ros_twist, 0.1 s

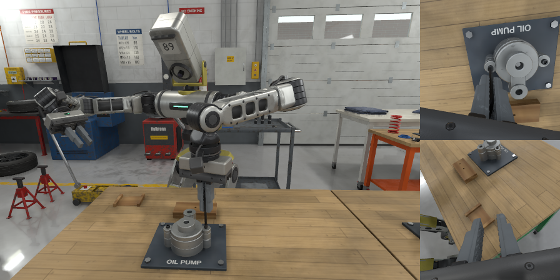R 470 -131 212, 1 77 -64, 100 0 0, 21. L 489 325 116, 0 0 -100, 9 -100 0, 5. Base. Camera 911 562 404, -85 -45 -26, -47 88 -1

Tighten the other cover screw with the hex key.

right_twist: {linear: {x: 0.000, y: 0.000, z: 0.000}, angular: {x: 0.00, y: 0.00, z: 0.00}}
right_gripper: {position: 0.021}
left_twist: {linear: {x: -0.002, y: 0.008, z: 0.000}, angular: {x: 0.01, y: -0.01, z: -2.09}}
left_gripper: {position: 0.000}
cmd_vel: {linear: {x: 0.000, y: 0.000}, angular: {z: 0.00}}
